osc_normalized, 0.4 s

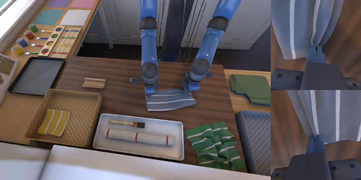R 531 -167 837, 0 0 -100, 99 17 0, 3. L 493 52 839, 0 0 -100, -99 -16 0, 3. Base. Camera 895 -154 1540, -47 -12 -87, -13 99 -6

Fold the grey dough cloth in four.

[0.035, -0.007, 0.267, -0.005, -0.124, -0.034, 0.95, 0.057, 0.028, 0.255, 0.018, -0.121, -0.009, 0.95, 0.000, 0.000, 0.000]
